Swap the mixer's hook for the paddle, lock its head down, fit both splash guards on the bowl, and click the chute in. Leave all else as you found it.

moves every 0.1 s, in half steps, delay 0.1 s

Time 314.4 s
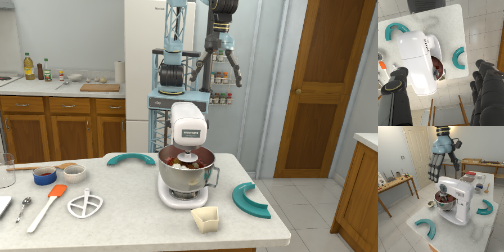C521 R530551522500600500599500489152t500408676i530590678m500590678r470590678e483455625

hold
R496500494502498501500
R491502484506496500500
R483506463510492501500t500503500i500497500m500497500r500497500
R475510441515490501500t500505502i500498501m500498501r500498501
R472516421518488502500t500519506i500490503m500490503r500490503
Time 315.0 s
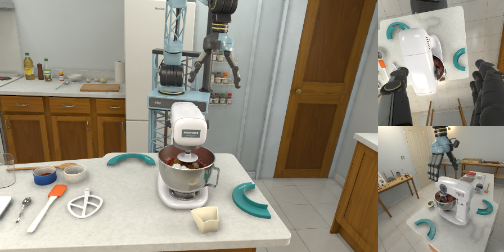C521 R527552515499600506600501494152t500410677i530588679m500588679r470588679e483458615

R468520407519488500500t500501499i500498499m500498499r500498499
R465526402517488499500t500507502i500497501m500497501r500497501
R462528401515490501500t500520503i500490502m500490502r500490502
R458532404513490500500t500497498i500501499m500501499r500501499
R458534406513490500500t500506501i500496501m500496501r500496501
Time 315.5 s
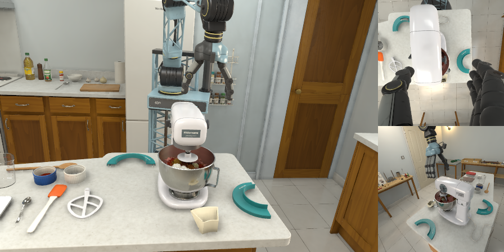C521 R517558490498598522600501505128t500427681i530579681m500579681r470579681e481475584

R454534411511492499500t500489496i500506498m500506498r500506498e513580405
R454534417511492499500t500490496i500505498m500505498r500505498e516582415
R463528435508494501500
R471522454506496500500
R480512477t500497499
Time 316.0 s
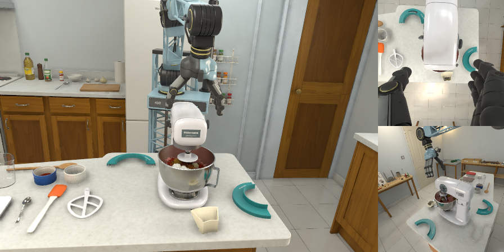C521 R507566471497595531599500511148t500414676i530585678m500585678r470585678e483495563

R492504491
hold
hold
hold
hold
hold
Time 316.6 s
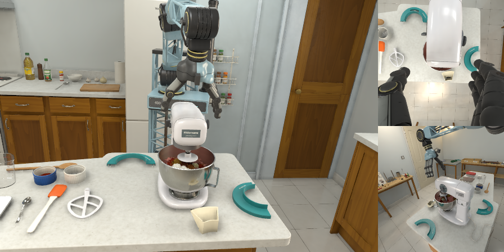C521 R506566470497595531599500511150t500412676i530586678m500586678r470586678e483496562

hold
R500512506t500504500i500496500m500496500r500496500
R501526511t500508500i500493500m500493500r500493500
R501544517t500510500i500490500m500490500r500490500
R501556522500498500500t500503500i500495500m500495500r500495500
R501562523t500501500i500496500m500496500r500496500
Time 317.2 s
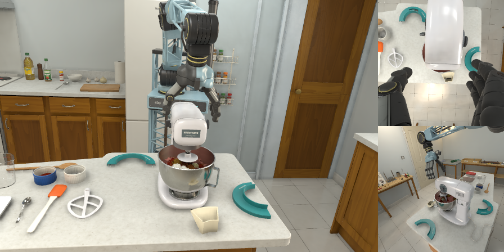C521 R506573473497595531599500511133t500421676i530577678m500577678r470577678e482494564

R501562523t500501500
R501562523
R501558523t500502500i500501500m500501500r500501500
R500550519t500506501i500496500m500496500r500496500
R499540516t500501500i500499500m500499500r500499500
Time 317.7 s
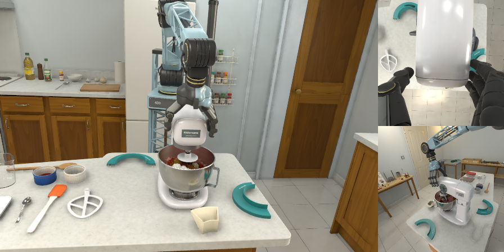C521 R507589479496595531599500512130t500422676i530575678m500575678r470575678e481492565

R497530509t500503500i500496500m500496500r500496500
R497522508t500503499i500495500m500495500r500495500
hold
Rt500503500i500495500m500495500r500495500
Rt500503500i500495500m500495500r500495500
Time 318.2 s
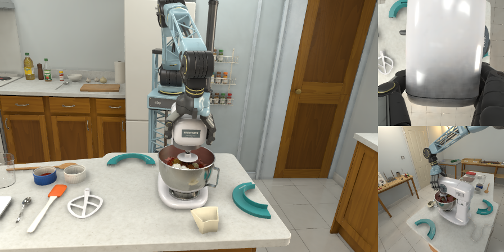C521 R506596481496595531599500512118t500427676i530569678m500569678r470569678e480492565

R500500500t500503500i500501500m500495500r500495500
Rt500504500i500501500m500501500r500495500
Rt500504500m500501500r500495500
Rt500504500r500495500
Rt500504500r500499500
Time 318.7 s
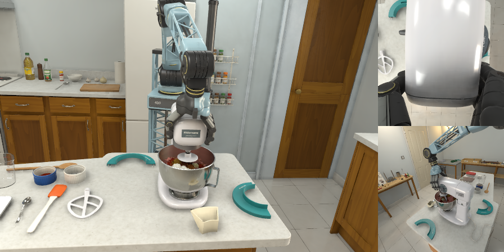C521 R506596481496595531599500512113t500432676i530569678m500568678r470563678e480492565

Rt500504500r500501500
Rt500501500i500499500m500499500r500498500
Rt500517501i500490501m500490501r500488501
Rt500534498i500480501m500480501r500479500
Rt500545494i500475501m500474500r500473499
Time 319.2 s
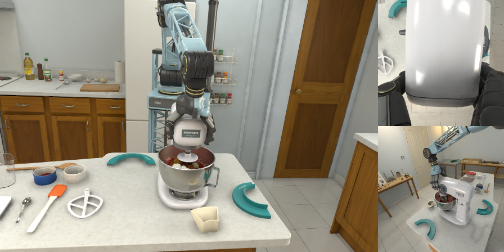C521 R506596481496595531599500512107t500436676i530567678m500566678r470562678e480492565

hold
Rt500545493i500475500m500474499r500473498
hold
Ri500474500
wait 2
R499492504496500501500
R500486506494500500500
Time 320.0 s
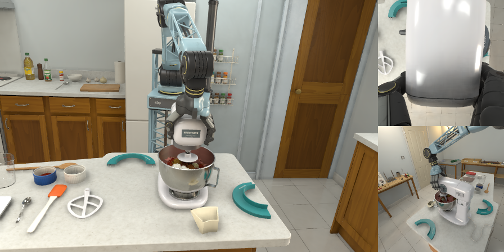C521 R506596481497595531599500512106t500437676i530567678m500566678r470562678e480491566

R499476510490500499500
R497468514487500500500
R499462516487500500500
R498460518487500500500
R499462516487500500500
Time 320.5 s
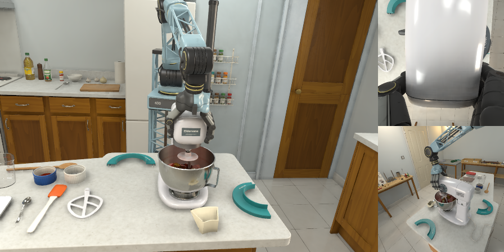C521 R506593482497597524599500512106t500436676i530567678m500566678r470562678e479486572

R498462518487500500500
R498460518487500500500
R498460518487500500500
R497462520487500500500
R497464520487500500500
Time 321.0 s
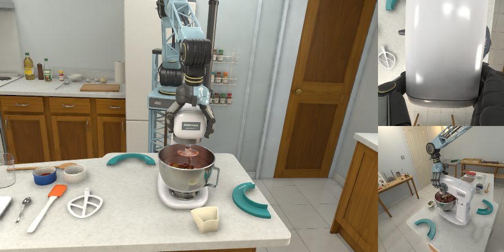C521 R506589483498599517599500512106t500436676i530567678m500566678r470562678e478479578

R497466520489500501500
R497466520489500501500
R497466520487500500500
R497468520487500500500
R497468520489500501500
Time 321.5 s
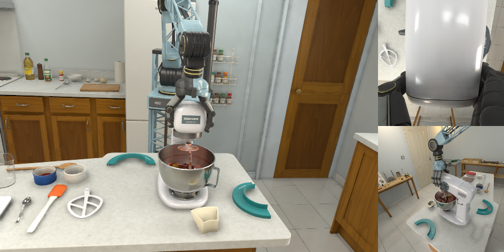C521 R506585486499600509599500512106t500436676i530567678m500566678r470562678e477474586

R497470520490500499500
R497470520490500499500
R497470522489500501500
R497470522489500501500
R497472522487500500500
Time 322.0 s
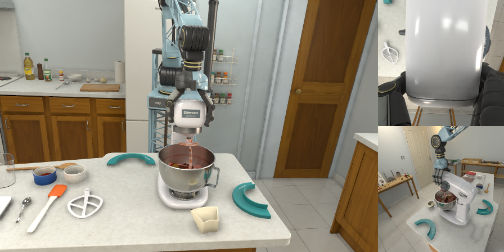C521 R505581488500600502599500512106t500437676i530567678m500566678r470562678e477469593

R497472522489500501500
R497472522489500501500
R497472522489500501500
R497468528485500499500
R495458540477500499500
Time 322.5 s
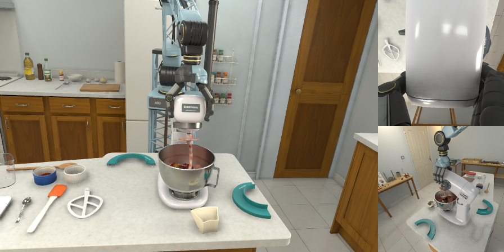C521 R505577491501600494599500512106t500437676i530567678m500566678r470562678e477464602

R494446557469500498500
R492440569465500497500
R490444573465500497500
R490452573465500497500
R490456575465500497500
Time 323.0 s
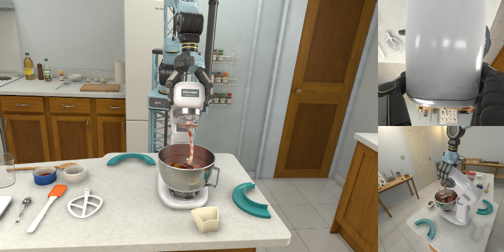C521 R504566503504595468599500513106t500437676i530567678m500566678r470562678e478453632

R490462573467500497500
R491470565472502497500
R494480549479500499500
R495486534485500499500
R497492520492502499500
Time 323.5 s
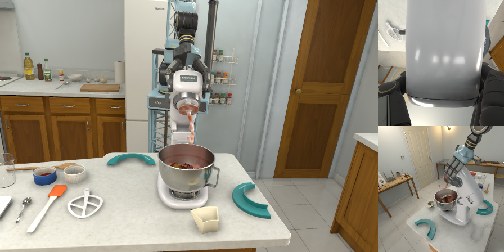C521 R502559517507584446599500513106t500437676i530567678m500566678r470562678e481450658

hold
hold
Rt500534497i500481501m500481501r500480500
R499496504t500512500i500493500m500493500r500493500
Rt500499500i500501500m500501500r500501500
hold
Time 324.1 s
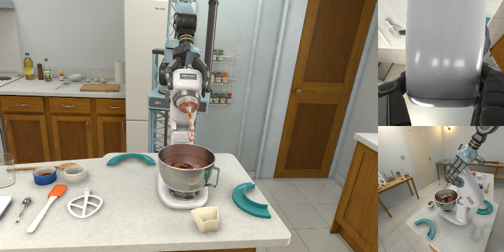C521 R502559518507583444599499512108t500436676i530568678m500567678r470563678e481450660

Rt500499500
Ri500501500m500501500r500501500
Rt500498500i500503500m500503500r500502500
Rt500492500i500507500m500507500r500507500
Rt500486500i500509500m500509500r500511500
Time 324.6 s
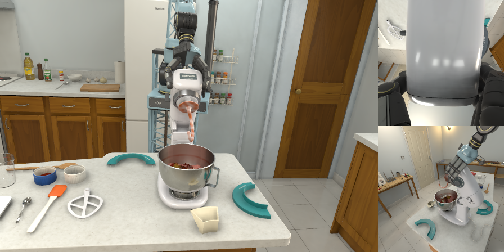C521 R502558518507583444599500512113t500433676i530571678m500570678r470566678e481450660

Rt500490500i500506500m500506500r500509500
R500498500t500495500i500502500m500502500r500504500
R501492504i500499500m500499500
R499484510i500498500m500498500
R497468522i500498500
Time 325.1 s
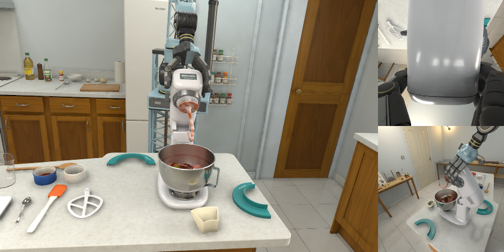C521 R502557519507583444599500512130t500423676i530577678m500576678r470575678e482450662

R496452530i500498500
R498436531502502501500
R499432516507508498500t500502500i500498500m500498500r500498500
R503436478516520497500t500505500i500495500m500495500r500495500
R506446439523530495500t500509500i500492500m500492500r500492500
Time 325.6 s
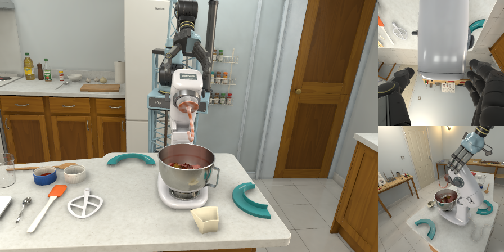C521 R501543525505584446600499508127t500423676i530574678m500574678r470574678e483451670

R506464420527534496500t500511500i500490500m500490500r500490500
R503480421526536498500i500489500m500489500r500489500
R499488426525538500500t500507500i500489500m500488500r500489500
R498498432525542500500t500505500i500490500m500495500r500490500
R496508437525544502500t500506500i500495500m500495500r500495500
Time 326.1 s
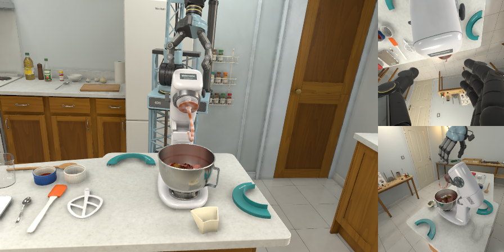C521 R502535506493594468597498475101t500435676i530559678m500559678r470559678e479452636

R492514442524544504500t500508500i500496500m500496500r500496500
R494522449523544506500t500502500i500497500r500497500
R496532456524548510500t500516500i500488500m500489500r500488500
R498540461525550513500t500499500i500499500m500499500r500499500
R506544468524552516500t500502500i500502500r500502500
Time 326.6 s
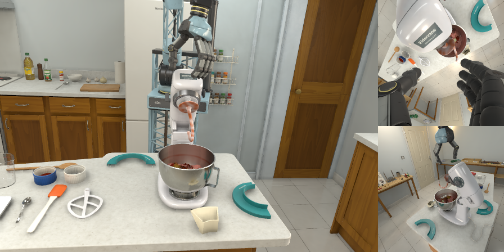C521 R500541494480598496577513438082t500445676i530550678m500551678r470550678e480463604

R516548472523552518500
R527550477524552523500
R539548479521548524500
R549544480519546525500
R549536485518540523500e565586418
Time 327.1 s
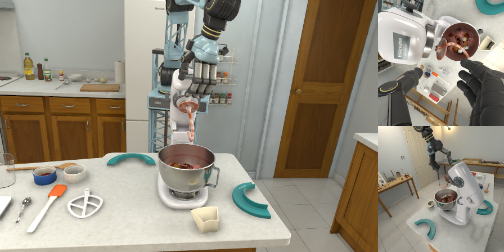C521 R506553488468591528537539416087t500444676i530554678m500554678r470554678e492483575

R542528489513530519500
R529516495508518513500
R513506500
hold
hold
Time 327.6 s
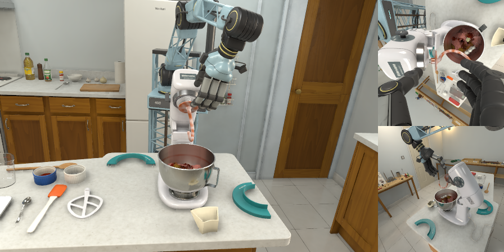C521 R514558486464583542515549414087t500444676i530554678m500554678r470554678e500494566

hold
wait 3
R497500501t500503500i500496500m500496500r500497500
R496504505t500507500i500493500m500493500r500493500
R495506509t500510500i500490500m500490500r500490500
R494508511t500511500i500489500m500489500r500489500
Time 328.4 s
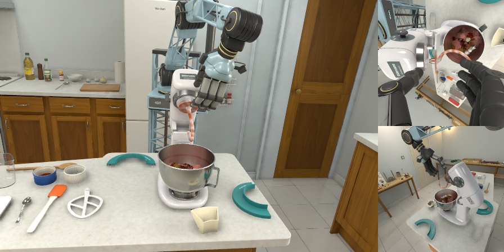C521 R513559487464584541515549414079t500447676i530549678m500549678r470550678e499493567

R494510511t500512500i500488500m500488500r500488500
R494510511t500512500i500488500m500488500r500488500
R494508511t500512500i500488500m500488500r500488500
R494508511t500512500i500488500m500488500r500488500
R494510513t500512500i500488500m500488500r500488500
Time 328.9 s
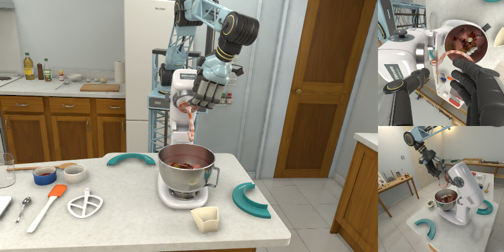C521 R512561489464584541515549414045t500463676i530532678m500532678r470532678e498490569

R494510511t500511500i500495500m500495500r500495500
R495508509t500506500i500495500m500495500r500495500
R496508507t500504499m500498500
R496508507t500511496i500493498m500493498r500492498
R496508507t500502500i500499500m500499500r500499500
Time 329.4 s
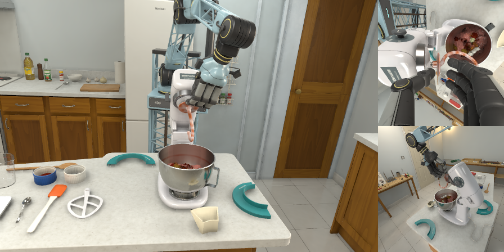C521 R511564492464584541515549414024t500475676i530522678m500523678r470523678e497488571

R496508507
R494508504r500502501
R494510506
R496508507
R496508507
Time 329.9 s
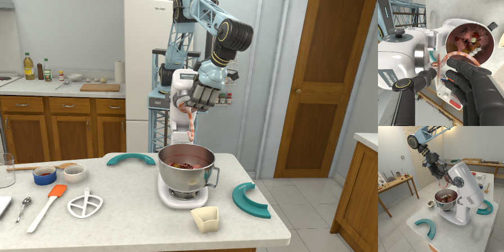C521 R509566493464583542515549414021t500477676i530521678m500522678r470522678e496487572

R496508505
R496508505
R496508507
R496506507
R497504503
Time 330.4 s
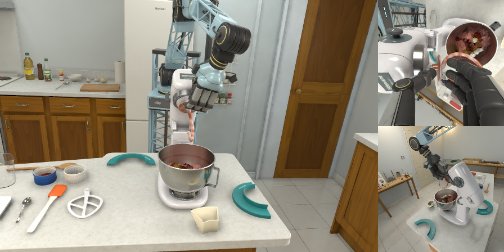C521 R508568495464584541515549414021t500477676i530521678m500522678r470522678e496486573

hold
hold
hold
Rt500502500i500498500m500498500r500498500
Rt500505500i500495500m500495500r500494500
hold
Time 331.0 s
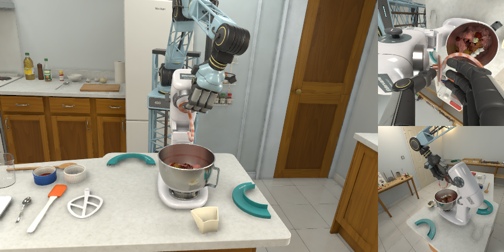C521 R508569495464584541515549414018t500478676i530520678m500520678r470520678e496486573

Rt500505500i500495500m500495500r500494500
Rt500505500i500495500m500495500r500494500
Rt500505500i500495500m500495500r500494500
Rt500505500i500495500m500495500r500494500
Rt500501500i500495500m500495500r500494500
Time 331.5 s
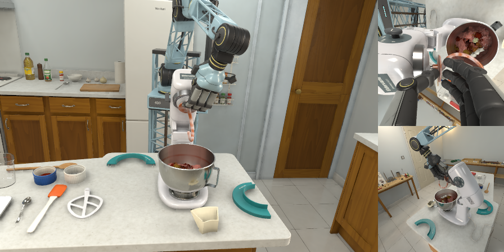C521 R508569495464584541515549414004t500485676i530512678m500513678r470511679e496486573

Ri500495500m500495500
Rt500507497i500497499m500497499r500496498
Rt500523489i500490495m500490495r500489494
Rt500535479i500484491m500484491r500482490
Rt500538475i500482490m500481490r500480489
R498500499501502498500t500537476i500482491m500481490r500480490
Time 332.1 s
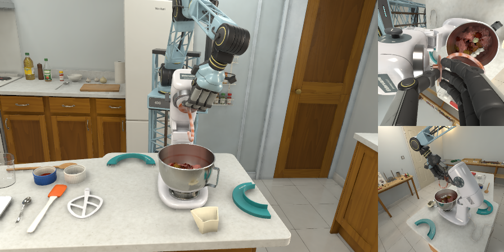C521 R508569495464584541516549414000t500488675i530507677m500509677r470507677e496486573

R494498498501508490500
R489496496502516482500
R482496496503524472500
R480498496504528463500
R478498497504532461500
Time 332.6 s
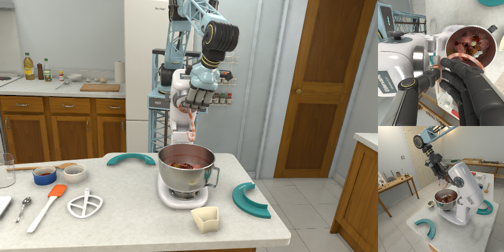C521 R506568495482587546512549413000t500488675i530507677m500509677r470507677e487485572

R477500499504532461500
R479502499504532461500
R481502500504530461500
R484504499504526468500
R489506496503518478500
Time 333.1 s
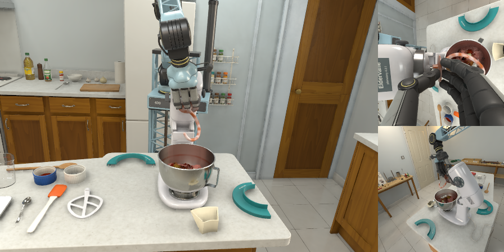C521 R502569494525584548506549413000t500488675i530507677m500509677r470507677e471484573

R496504494502510488500t500535478i500484492m500481491r500481491
R500504494
Rt500530482i500487494m500480490r500484492
Rt500525486i500489495m500481490r500486494
Rt500523487i500490495r500487494
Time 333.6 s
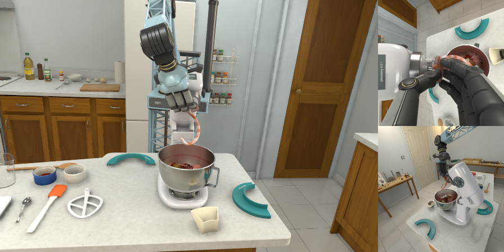C521 R501570493534581548504549413000t500490674i530506676m500511679r470506677e469485572

hold
hold
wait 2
R500496500
hold
hold
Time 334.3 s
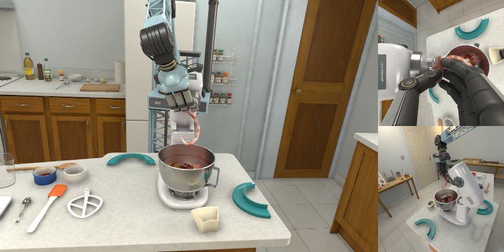C521 R501570493534581548504549413000t500490674i530507677m500511679r470506677e469485572

hold
R499500496
R499504491
R499512483t500525487m500479489
R492514478t500524487
R471512486499504497500t500523488i500490496
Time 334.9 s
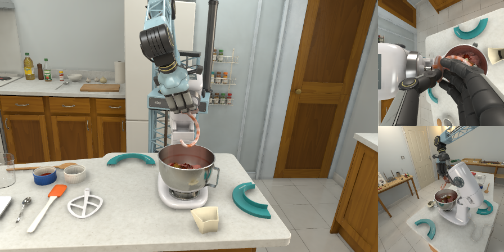C521 R501572490534581548504549413000t500490674i530507677m500511679r470506677e469488570

R444510496494512498500
R410508510484524497500t500524486i500489495m500478488
R390510520479534495500t500523488i500490496m500479489r500488495
R382520530475542492500t500526485i500488494m500477487r500486493
R383534535474544489500t500529482i500486493m500475485r500484492
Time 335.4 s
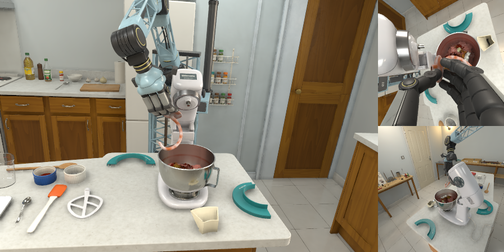C521 R479576492546584527485538409000t500490674i530507677m500511679r470506677e457479582

R391550542474544489500t500526485i500488494m500477487r500486493
R399562549474544489500t500529483i500486494m500475486r500484493
R411572557477540488500t500532480i500484493m500473485r500482492
R423582565479538487500i500484492m500472484
R440590571483532488500
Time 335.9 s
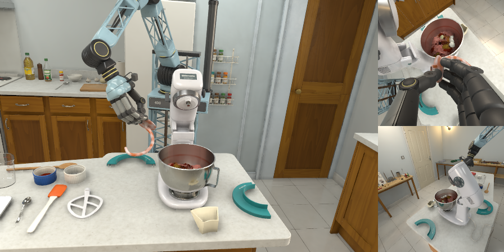C521 R454594504559580489454522414000t500491674i530507677m500511678r470505677e444470600

R454594575485528489500
R468596576488520492500
R478598579493512496500
R490598579497506497500t500530482i500485493m500473485r500484493
R499598580t500525486i500488494m500475486r500487494
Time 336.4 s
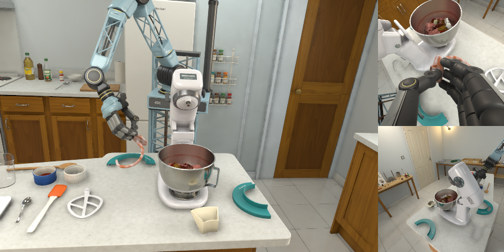C521 R446619524561574472442518421000t500491674i530507677m500511678r470505677e430473604

R504596571t500522489i500490496m500477488r500489495
R504590558
R505580535m500477487
R503568518
R500556506
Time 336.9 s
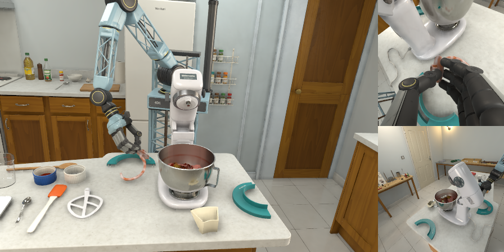C521 R447642536562573472442518421000t500490674i530506677m500511678r470505677e417484599

R499544502
R500534500t500526485i500490495m500476487r500486494
R500528500t500530482i500490495m500475486r500482492
R500518500t500534478i500489494m500473484r500479489
R500512500i500490495
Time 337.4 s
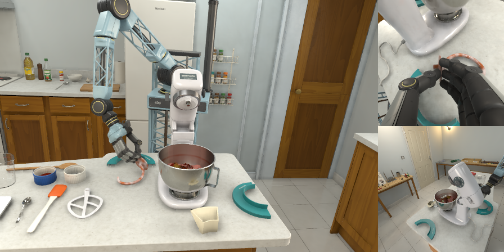C521 R447651537562573471442518421000t500489675i530503676m500510677r470508678e410491595

Rm500474485
Rr500484492
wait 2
Rt500518491i500495498m500486493r500492496
R500500500t500499500i500499500m500499500r500499500
Ri500501500m500501500r500501500
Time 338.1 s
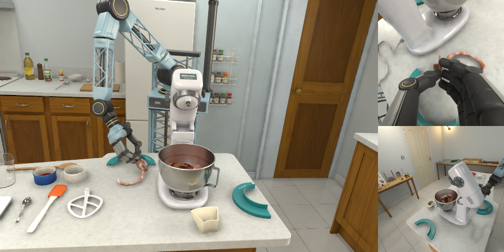C521 R447652537561574471442517421000t500489675i530503675m500510677r470505677e410491595

hold
Rt500500499i500502500m500501499r500502500
Ri500503500
Rt500496499i500507500m500504499r500506500
R497498501t500490500i500512502m500509500r500514501
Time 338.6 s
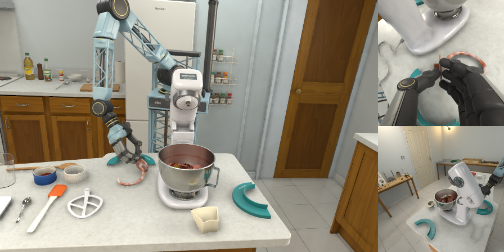C521 R447652537561574472442518421004t500486675i530507675m500513677r470508677e411491595

R492490504t500487500i500515502m500512500r500515501
R485482508t500487501i500516502m500512501r500515501
R475470513t500488501i500515502m500512501r500513501
R470464515i500510501m500507501
R470466513i500506500r500505500
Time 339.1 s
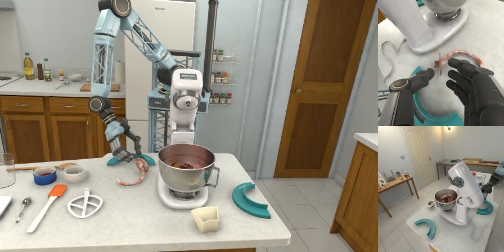C521 R442646539561574472442518421036t500470676i530528678m500529678r470528678e413487599

R480476510m500501500
R488488504
hold
R500500500
hold
hold
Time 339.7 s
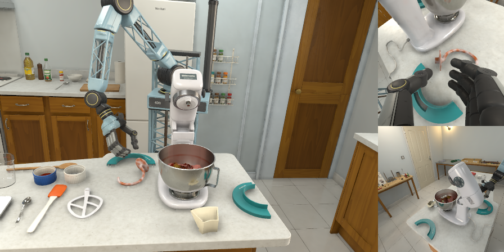C521 R439643540561574472442518421039t500468676i530530678m500530678r470530678e414485601

hold
hold
hold
R500502500
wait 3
Rt500497501i500505502m500503501r500505501
Rt500482505i500523504m500517504r500521504
Rt500461505i500557500m500539504r500557500
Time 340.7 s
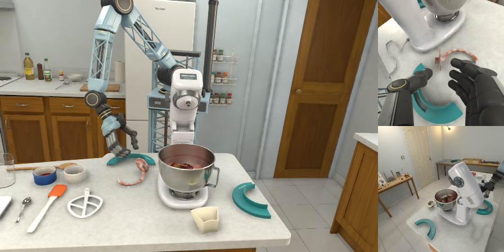C521 R439643540561574472442518421042t500466677i530533679m500532679r470533679e413485601

Rt500448500i500573488m500551500r500573489
Ri500563480m500543496r500564480
Rt500475495i500540479m500525495r500541478
Rt500485495i500521485
Rt500492497r500511491
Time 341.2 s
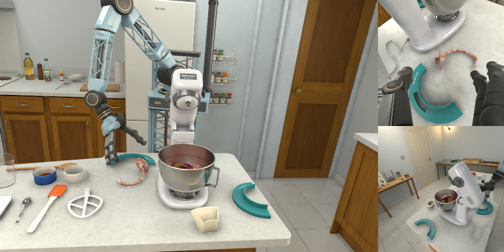C521 R439643540561574472442518421152t500414678i530618663m500589679r470617663e413485601

Ri500505496
R498496493502502501500t500501499m500497500
R496488482503502503500t500506500m500493500
R488478460508506507500t500509500m500491500
R477470437515510511500t500510499m500490499
